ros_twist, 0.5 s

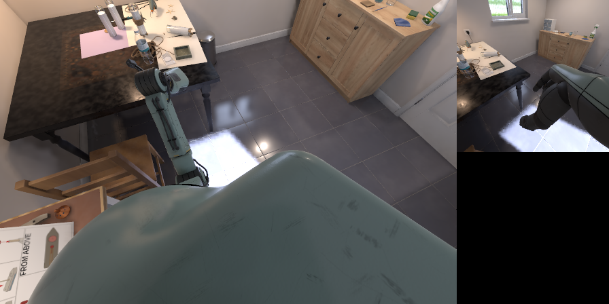R 657 -320 248, 53 2 -85, 3 -100 -1, 49, tips 20 9 149, 19 103 150, 8 53 89, -13 48 80. Base. Head -48 63. Camera 74 -47 788, 31 -34 -89, -74 -67 0

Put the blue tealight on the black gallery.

twist: {linear: {x: 0.000, y: 0.000, z: 0.000}, angular: {x: 0.00, y: 0.00, z: 0.00}}
gripper: {position: 0.050}
thumb: {thumb_x: 0.000, thumb_y: 0.000, thumb_z: 0.000}
index: {index_x: 0.000, index_y: 0.000, index_z: 0.000}
middle: {middle_x: 0.000, middle_y: 0.000, middle_z: 0.000}
ring: {ring_x: 0.000, ring_y: 0.000, ring_z: 0.000}
cmd_vel: {linear: {x: 0.273, y: 0.004}, angular: {z: 0.073}}
head: {pan: 0.00, tilt: 0.00}
